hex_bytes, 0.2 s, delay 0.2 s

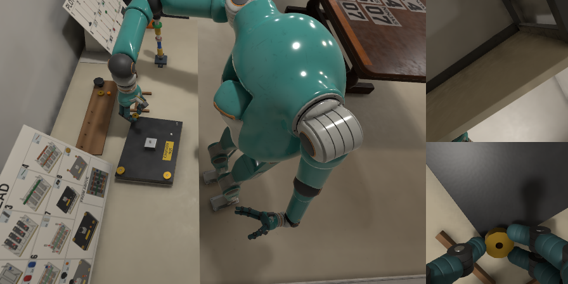R -221 704 504, -2 100 -1, -56 -2 -83, 17, tips 0 -18 145, 12 17 146, -12 17 146. L 245 934 149, -98 -14 -11, 17 -58 -79, 126, tips 0 75 145, 12 -74 147, -12 -74 147. Base. Camera 1544, 10 86 49, 99 -12 0

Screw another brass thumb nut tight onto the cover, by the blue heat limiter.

80080182E800800800FB580080F7FE8007F48008007E27F7800800800800800800000800800800800800800800800800800800800
